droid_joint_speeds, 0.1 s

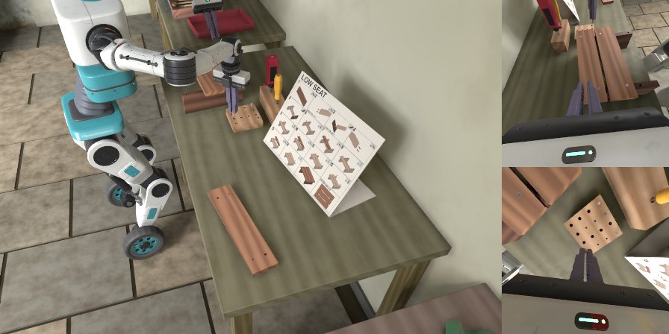R joints 110 64 -120 109 -86 76 6, 428 -331 90, 1 0 -100, 59 -81 1, 6. L joints 98 40 -108 74 -36 63 -77, 542 101 169, -6 -70 -71, -100 8 0, 9. Torso joints 331. Base. Camera -66 -1475 998, 32 64 -70, 90 -44 0

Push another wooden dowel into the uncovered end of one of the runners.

[0.23, -0.42, 0.13, 0.26, 0.28, 0.13, 0.60, 1.00, 0.02, 0.00, 0.00, 0.00, 0.00, 0.01, 0.02, 0.92, -0.010, 0.000, 0.000, 0.00]
